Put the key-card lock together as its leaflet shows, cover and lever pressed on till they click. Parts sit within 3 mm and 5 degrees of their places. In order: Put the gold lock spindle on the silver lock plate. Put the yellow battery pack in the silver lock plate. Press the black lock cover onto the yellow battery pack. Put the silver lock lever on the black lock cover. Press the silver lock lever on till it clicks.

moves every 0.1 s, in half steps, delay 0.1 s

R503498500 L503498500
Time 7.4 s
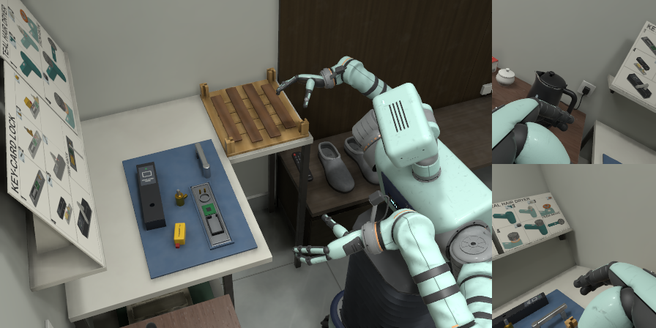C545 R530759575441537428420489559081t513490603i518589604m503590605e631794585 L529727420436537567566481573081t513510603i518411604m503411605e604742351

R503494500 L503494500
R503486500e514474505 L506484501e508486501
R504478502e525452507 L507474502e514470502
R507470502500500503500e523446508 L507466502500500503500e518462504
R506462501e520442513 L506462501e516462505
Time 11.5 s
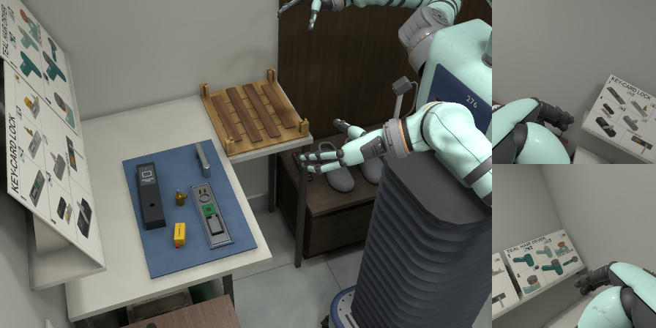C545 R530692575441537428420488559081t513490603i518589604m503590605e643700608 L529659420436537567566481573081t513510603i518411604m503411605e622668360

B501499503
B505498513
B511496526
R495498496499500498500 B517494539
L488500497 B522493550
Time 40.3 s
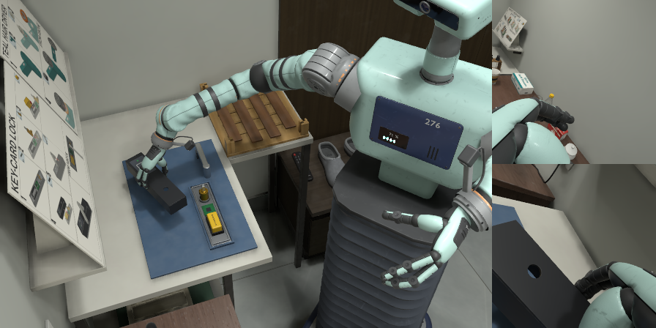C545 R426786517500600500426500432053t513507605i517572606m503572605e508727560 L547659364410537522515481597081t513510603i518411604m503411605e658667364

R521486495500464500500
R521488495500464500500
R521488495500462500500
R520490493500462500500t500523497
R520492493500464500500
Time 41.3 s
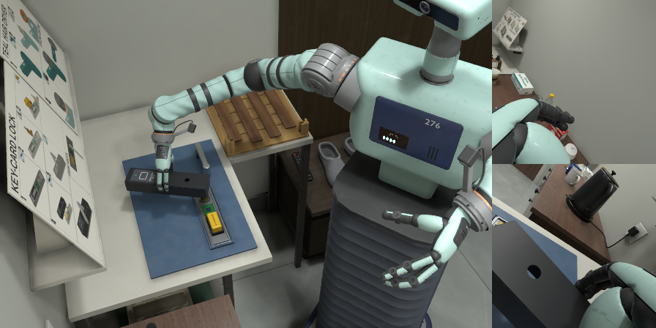C545 R436783514499600500489500401053t513507605i517572606m503572605e504725559 L547659364410537522515481597081t513510603i518411604m503411605e658667364

R520494493499462498500
R521496495499462498500
R521496495500464500500
R521496495500464500500
R521498495500464500500
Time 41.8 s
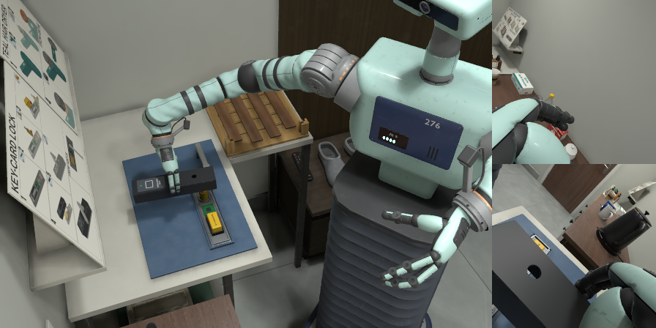C545 R442783512500600500525500403053t512507605i517572606m503572605e500724556 L547659364410537522515481597081t513510603i518411604m503411605e658667364

R521498495500464500500
R521498495500464500500
R520498493500464500500
R521498495500464500500
R521498495500462500500
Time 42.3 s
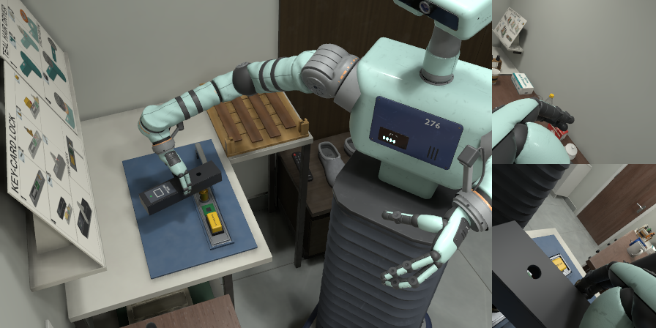C545 R447784510500600500557500418053t512507605i517572606m503572605e496724553 L547659364410537522515481597081t513510603i518411604m503411605e658667364

R521500495500462500500
R522500493500464500500
R522500493500464500500
R521500495500464500500
R521500495500464500500
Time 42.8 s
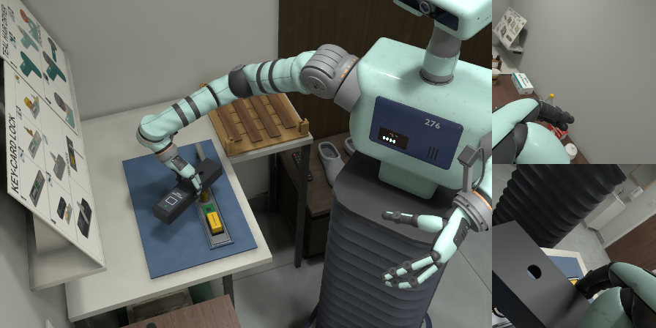C545 R452786508500600499582500443053t512507605i517572606m503572605e493723550 L547659364410537522515481597081t513510603i518411604m503411605e658667364

R521502495500464500500
R521502495501464502500
R521502495501464502500
R521502495500462500500
R521502495500462500500
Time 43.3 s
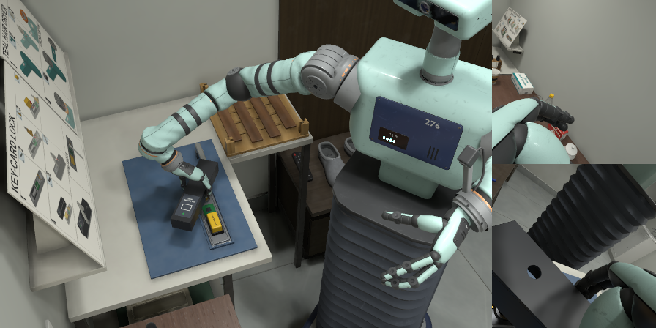C545 R457787506500600500597500476053t512507605i517572606m503572605e491724547 L547659363410537522515481597081t513510603i518411604m503411605e658667364

R521504495500464500500
R521506495500464500500e500514487
R521506495500464500500
R521508492500464500500
R520510493500466500500
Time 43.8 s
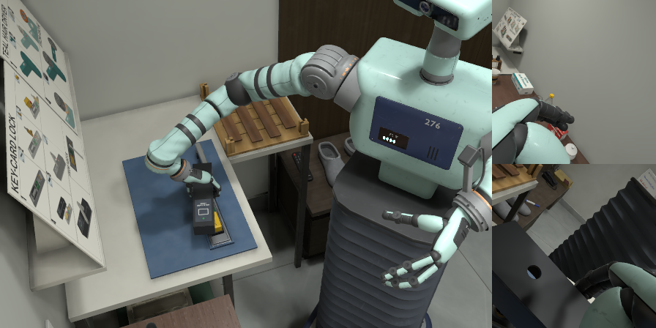C545 R462790505500600500599500511053t512507605i517572606m503572605e491726544 L547659364410537522515481597081t513510603i518411604m503411605e658667364

R516512495500470500500
R513512498500478500500
R509506498500488500500
hold
hold
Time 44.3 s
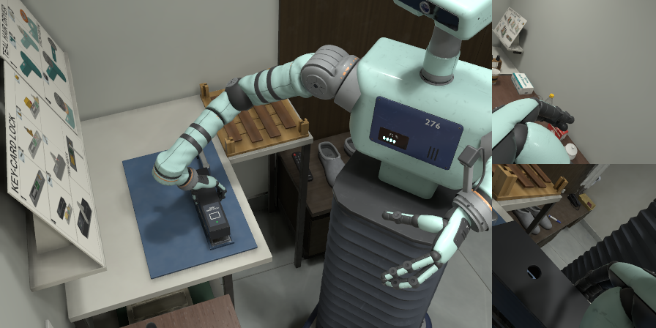C545 R465793503500600500595500532053t512507605i517572606m503572605e491728542 L547659363410537522515481597081t513510603i518411604m503411605e658667364

hold
R503500500
R503506500499498498500
R501512502
R500516500500500497500
R499516498502500493500
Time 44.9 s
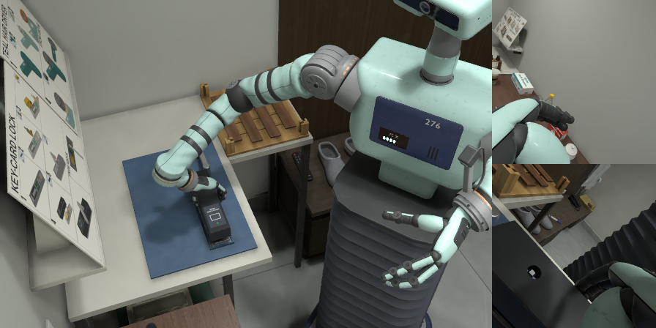C545 R465796503501600499595499533053t512507605i517572606m503572605e492730541 L547659363410537522515481597081t513510603i518411604m503411605e658667364

R497512500502500493500
R500508500502500496500
R502506499
R504502502
R508498504
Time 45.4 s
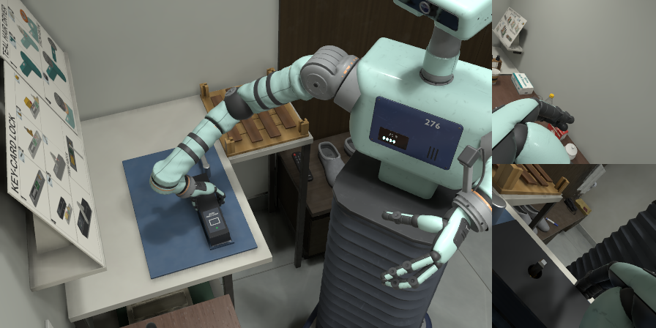C545 R464800503506600501594494533053t513507605i517572606m503572605e491732536 L547659363410537522515481597081t513510603i518411604m503411605e658667364

R506496505
hold
R504496499
R505496496498500501500
R503498498498500504500
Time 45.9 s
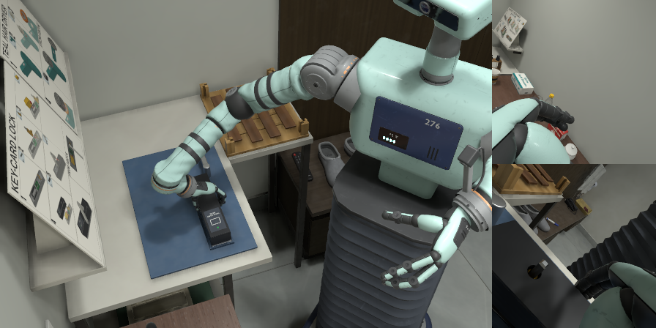C545 R465800504506600501594494533053t512507605i517572606m503572605e491732537 L547659364410537522515481597081t513510603i518411604m503411605e658667364

R504498502499500506500
R504498502498500507500
R503500500498500507500
hold
R501498502
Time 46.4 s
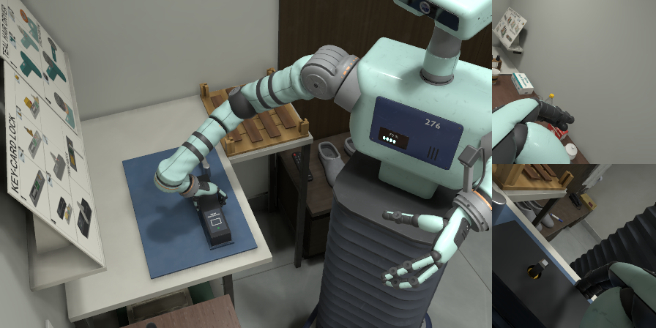C545 R465801503500600499595500533053t513507605i517572606m503572606e494733539 L547659363410537522515481597081t513510603i518411604m503411605e658667364

R500498500
R502498499
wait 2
R502498499
R503500500t501535491i500477496m501487497
R503504500t503546484i500469493m501482496
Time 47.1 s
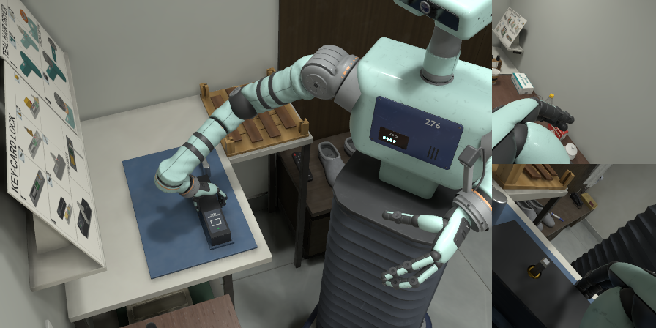C545 R465801504500600499595500533053t513507605i517572606m503572606e494733539 L547659364410537522515481597081t513510603i518411604m503411605e658667364

R503508500t503547483i500469492
R501512502t503548482i499468491m500481495
R501516502m500481496
R501520502t505548482i499468492
R500522500
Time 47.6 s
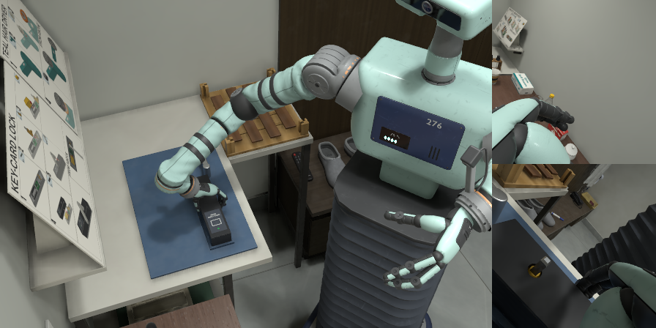C545 R465802503500600499595500533051t513508604i517571605m503571605e494734538 L548659363410537522516481597081t513510603i518411604m503411605e658667364

R500524500
hold
R501524502
Re513520488
R500524503
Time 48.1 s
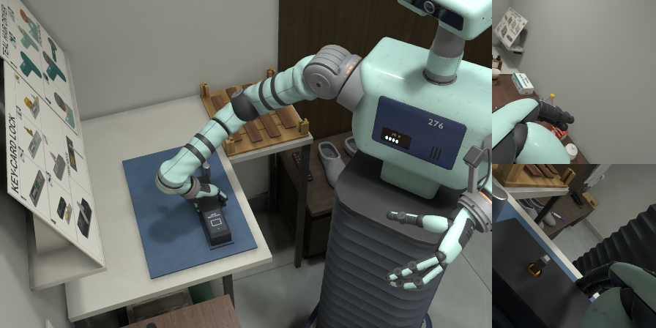C545 R465802503500600499594501533051t514507604i518571605m504571605e494734537 L549659363410537522516481597081t513510603i518411604m503411605e658668364

hold
Rt502538490i499476496m500486498
R501510502t500514499i499492500m500495500
R503498500t500499500i500501500m500501500
R502496499
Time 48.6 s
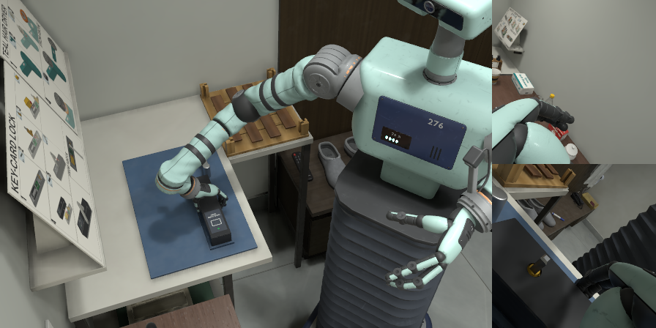C545 R465802503500600499594500533052t514506604i518571605m504571605e495735537 L549659363410537522516481597081t513510603i518411604m503411605e658667364

R500494500t500499500i500502500m500502500
R502482503500504500500t500499500i500502500m500502500
R504468505500510500500t500495499i500504500m500505500
R503460510500520500500t500491499i500510500m500510500
R500462517500530500500t499488500i499510500m500514500
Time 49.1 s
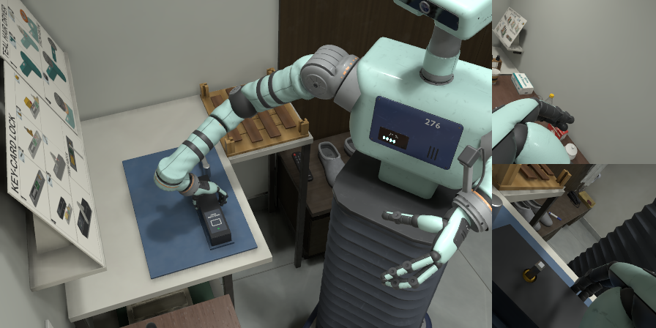C545 R465799504500600499596500529060t514503604i518575605m504576605e494732540 L547659363410537522515481597081t513510603i518411604m503411605e658667364

R499472518500536500500i499508499
R499480518500538500500m500504500
R500484520500538500500i500501500m500499500
R500486520500536500500
R499488518500536500500t500501500e519500523
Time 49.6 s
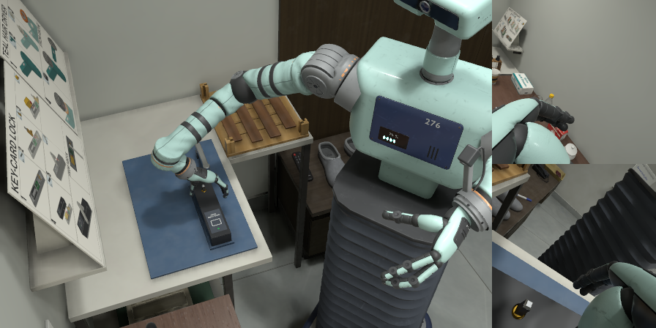C545 R465792508500600499600500496081t513491604i518587605m504588605e495726549 L547659364410537522515481597081t513510603i518411604m503411605e658667364

R502490519500538500500
R502490519500538500500
R499490518500536500500
R499492518500536500500
R500494520500536500500
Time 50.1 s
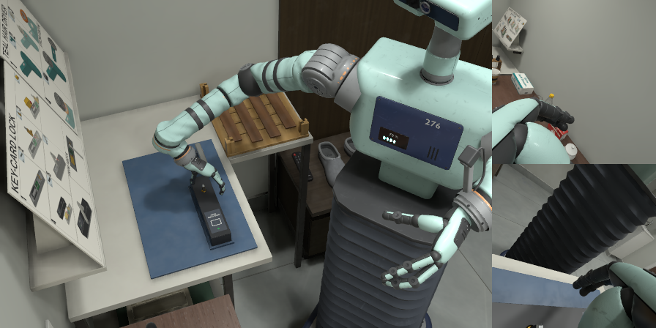C545 R464790513500600499592500461081t513493604i518586605m504587605e500726555 L547659363410537522515481597081t513510603i518411604m503411605e658667364

R502494519500536500500
R502494519500536500500
R500494517500538500500
R500494517500538500500
R499494518501536502500
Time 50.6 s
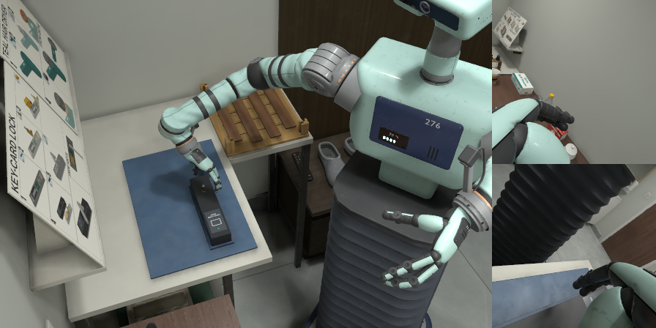C545 R464789518500600500573500431081t513492604i518586605m504587605e507725561 L547659364410537522515481597081t513510603i518411604m503411605e658667364

R499496518501536502500
R502496519500538500500e535510514
R500496517500536500500
R499496518500536500500
R500496517500538500500
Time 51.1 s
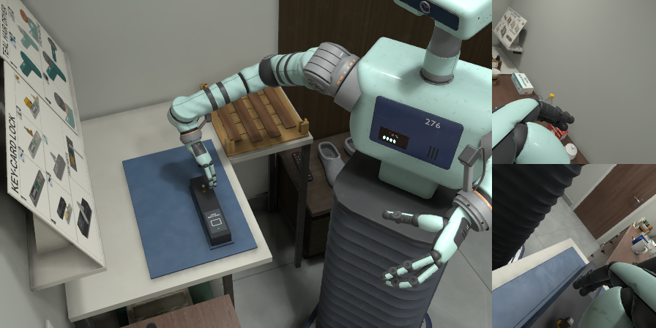C545 R463788524500600500544500410081t513492604i518586605m504587605e516726566 L547659364410537522515481597081t513510603i518411604m503411605e658667364

R500496517500538500500
R499496518498536501500
R499498518498536501500
R500498517500536500500
R500498517500536500500
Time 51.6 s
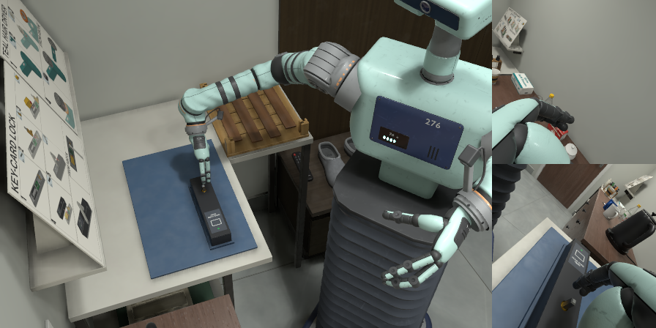C545 R462788529500600500509500400081t513492604i518586605m504587605e525727569 L547659364410537522515481597081t513510603i518411604m503411605e658667364

R500498520500538500500
R499498518500538500500
R500498517500536500500
R499498516501536502500
R499498518501538502500
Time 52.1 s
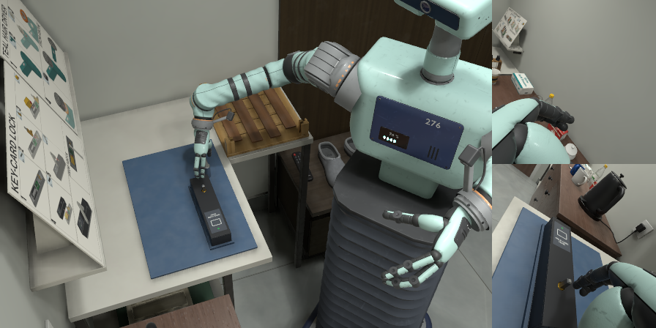C545 R462788534501600500474500404081t513492604i518586605m504587605e534728571 L547659364410537522515481597081t513510603i518411604m503411605e658667364

R500498517500538500500
R500498517500536500500e530508497
R499500518500536500500
R498500517500536500500
R499498516500536500500
